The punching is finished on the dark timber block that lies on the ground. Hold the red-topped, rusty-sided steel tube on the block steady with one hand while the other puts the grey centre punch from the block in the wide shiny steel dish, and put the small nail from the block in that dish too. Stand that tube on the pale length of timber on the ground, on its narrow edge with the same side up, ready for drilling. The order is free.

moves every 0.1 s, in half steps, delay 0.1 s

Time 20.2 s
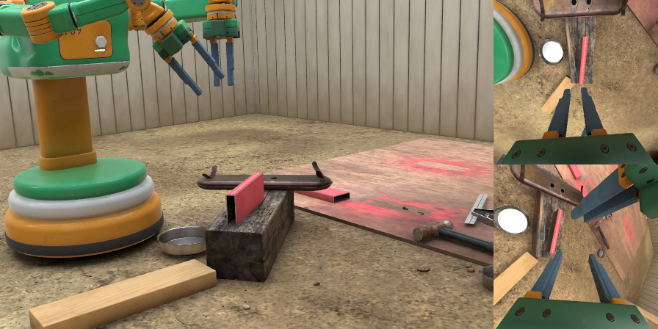C512 R480525572559578519580444480052e394488560 L485527593498599486599500485021e483480650

hold
hold
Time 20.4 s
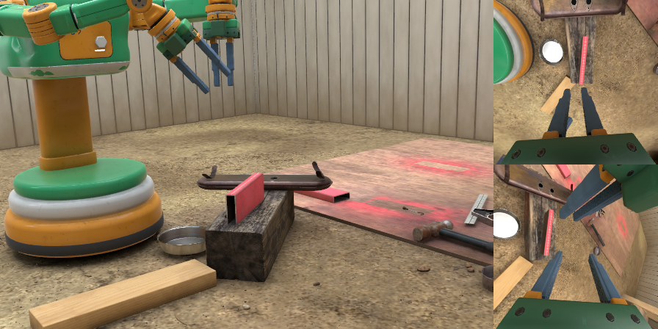C512 R482524572563576518577442475052e394489561 L485527593498599486599500485021e483480650

hold
hold
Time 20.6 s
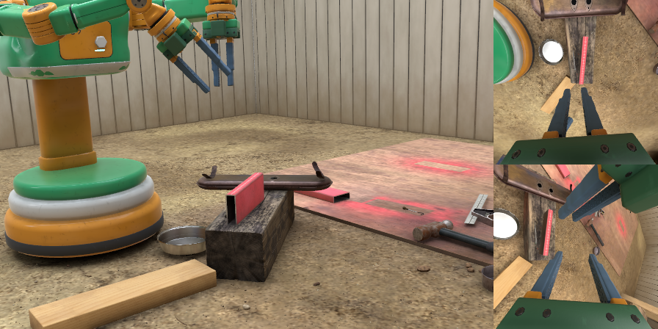C512 R482524572563575518577441475052e394489561 L485527593498599486599500485021e483480650

hold
hold
R497500502
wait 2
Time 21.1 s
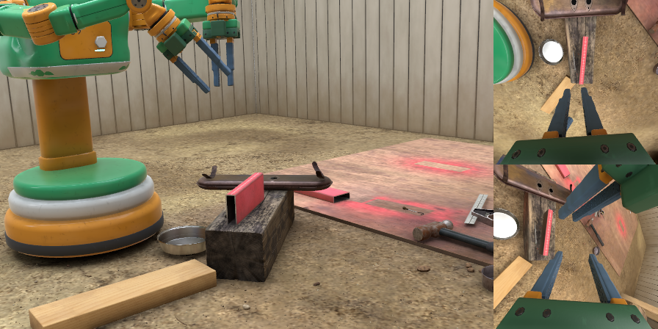C512 R482524572563575518577441475052e394489560 L485527593498599486599500485021e483480650

hold
L498502501
R498508501e502512503 L498510501e500510497
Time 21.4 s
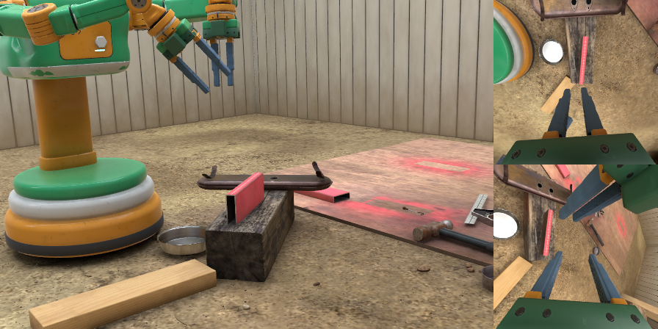C512 R482524572563575518577441475052e394489560 L485527593498599486599500485021e483480650

R498520501e502524503 L498520501e500520497
R500530500e501532502 L498530501e500530497
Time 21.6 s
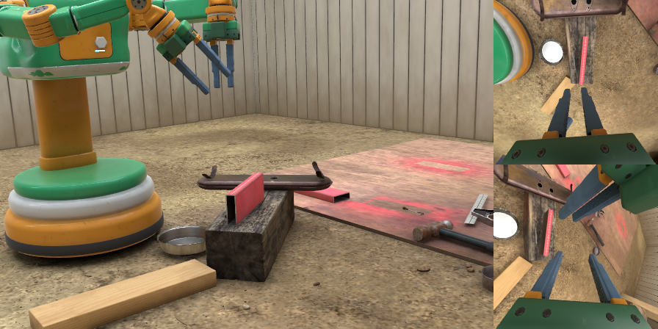C512 R482525572563575518577441475052e394490561 L485529593498599486599500485021e483481650

R499538498e500540500 L498538501e500538497
R497548500e500548500 L500548500e500546497
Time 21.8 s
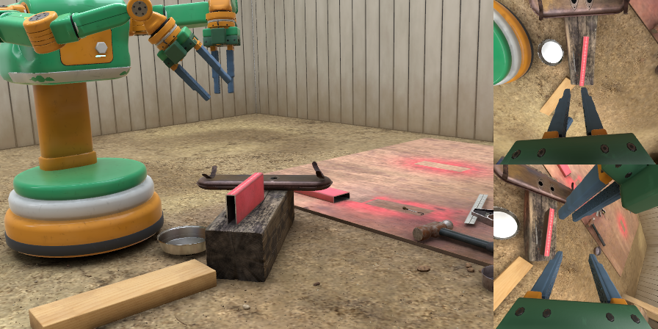C512 R482529572563575518577441475052e394493561 L485532593498599486599500485021e483484650

R498554501e500552500 L500552500e500548497
R498550501e501548502 L498550501e500548497
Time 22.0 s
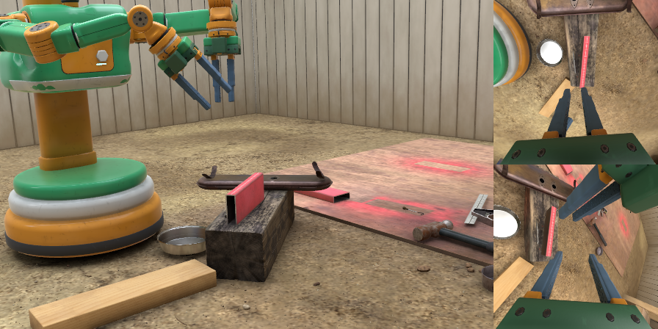C512 R482536572563575518577441475052e394501561 L485539593498599486599500485021e483491650

R498542501e501544502 L498542501e500544497
R498538501e500542500 L497540500e500542497
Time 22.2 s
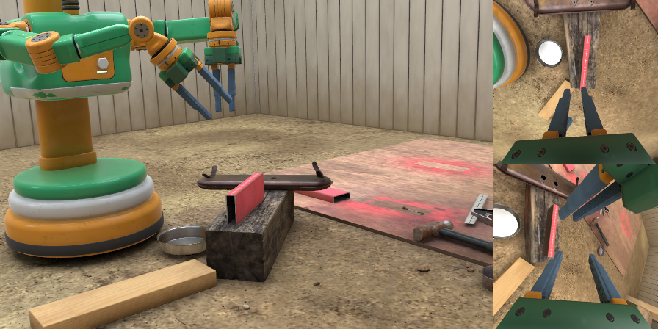C512 R482540572563575518577441475052e394503561 L485543593498599486599500485021e483494650

R498544501e500544500 L497544500e500544497
R497546500e500546500 L498546501e500548497
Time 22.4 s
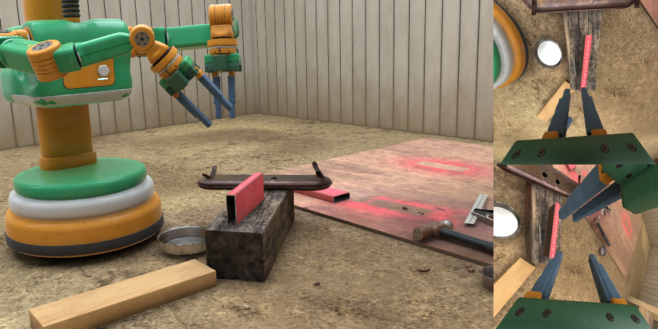C512 R482544572563575518577441475052e394508561 L485548593498599486599500485021e483498650

R499542498e501544502 L500542500e500544497
R498538501e501542502 L500538500e500540497
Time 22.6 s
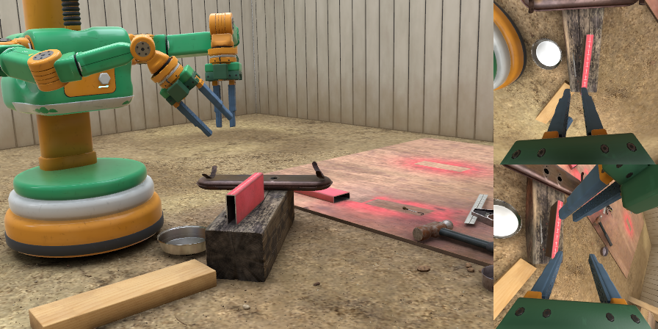C512 R482549572563575518577441475052e394513561 L485553593498599486599500485021e483503650

R498540501e501542502 L498540501e500540497
R498540501e500540500 L498540501e499540498
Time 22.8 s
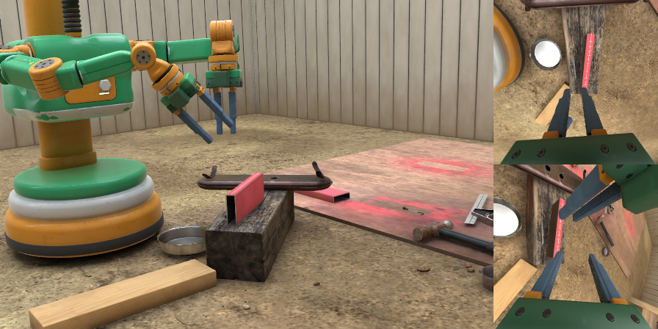C512 R482553572563575518577441475052e394517561 L485557593498599486599500485021e483507650

R500540500e501542502 L498540501e500542497
R500540500e501544502 L500540500e500544497
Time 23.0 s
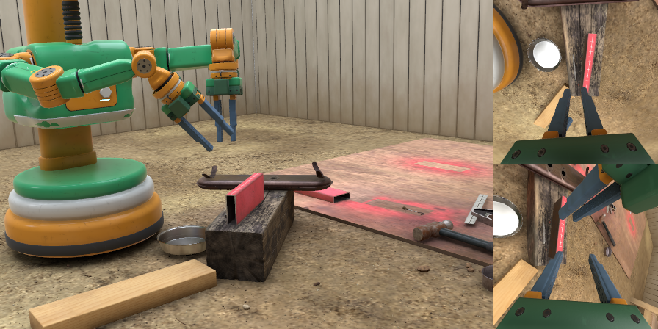C512 R482559572563575518577441475052e394524561 L485562593498599486599500485021e483514650

R498544501e500546500 L500544500e500546497
R498548501e500548500 L498548501e500548497
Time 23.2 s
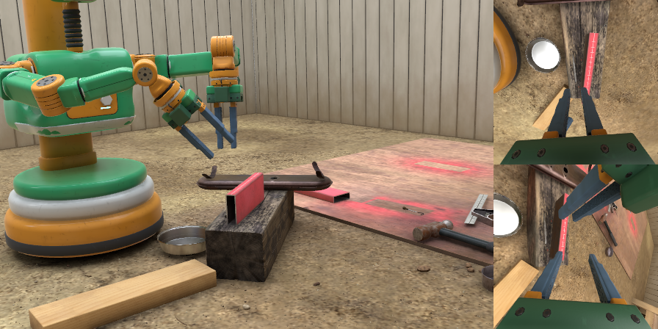C512 R482562572563575518577441475052e394526561 L485566593498599486599500485021e483516650

R497548500e500548500 L498548501e500548497
R498542501e500544500 L500542500e500544497
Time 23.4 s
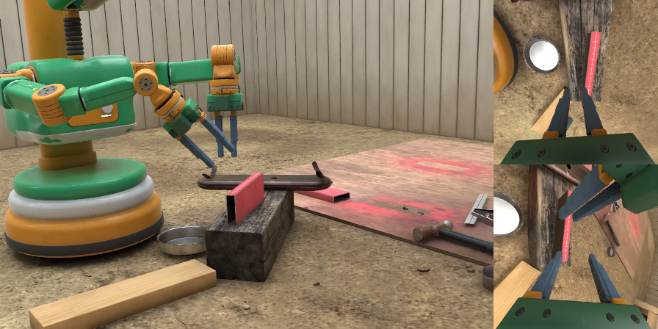C512 R482569572563575518577441475052e394533561 L485572593498599486599500485021e483524650

R500540500e501544502 L500540500e500544497
R500538500e501544502 L498538501e499544496
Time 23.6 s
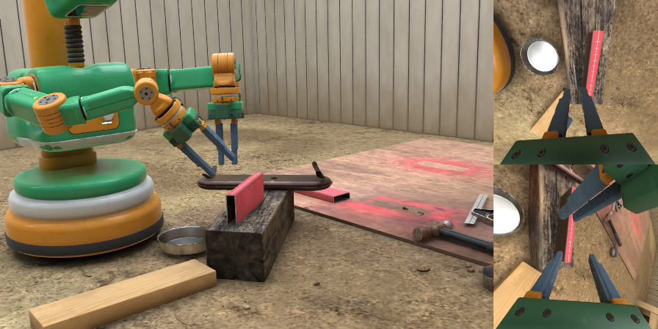C512 R482572572563575518577441475052e394535561 L485575593498599486599500485021e483526650

R498532501e501538502 L498532501e499540496
R498520501e500526500 L499520498e499526496
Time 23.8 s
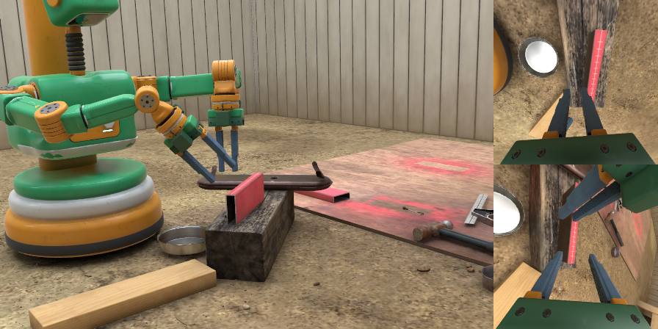C512 R482576572563575518577441475052e394540561 L485579593498599486599500485021e483530650

L499510498
hold
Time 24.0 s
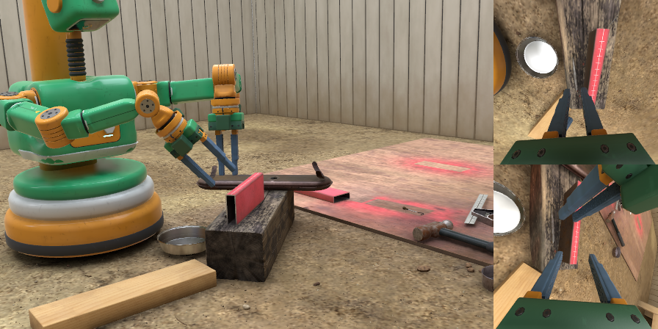C512 R482578572563575518577441475052e394543561 L485581593498599486599500485021e483533650

R500500500
hold
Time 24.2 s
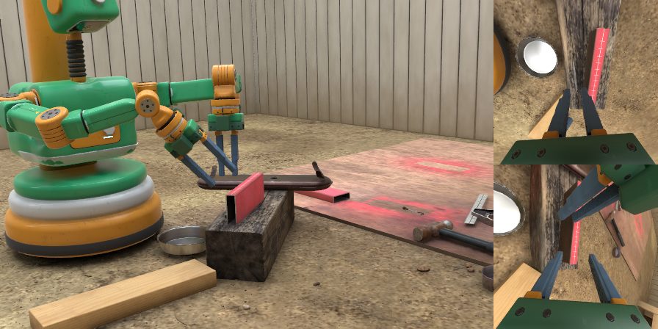C512 R482577572563575518577441475052e394543561 L484581593498599486599500485021e483534650

hold
R504518495502500499497 L500510503
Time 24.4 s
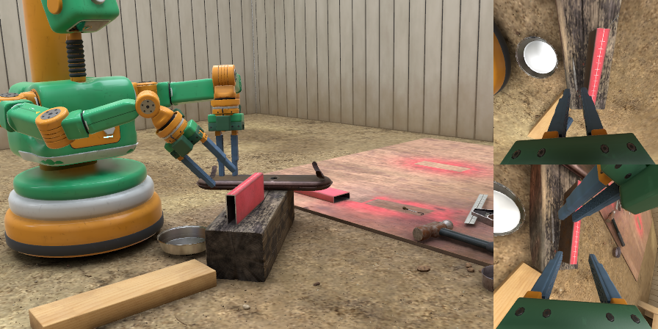C512 R482578572563575518577441475052e394543561 L485581593498599486599500485021e483534650

R507536490 L498522504500498500500
R512546489502502499497 L497534502
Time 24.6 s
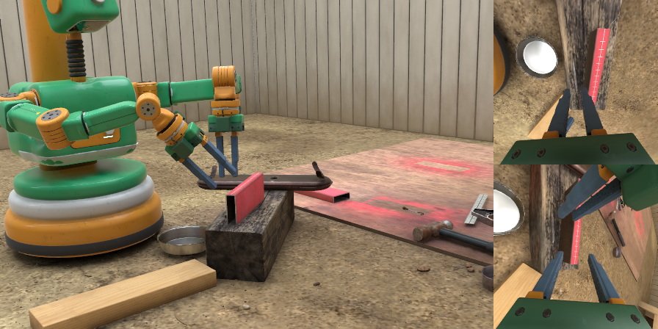C512 R483581571564575519577441475049e395545562 L484583593498599486599500485021e483535651

R515544490500502500500 L498542501
R518536494500500500497 L498550501
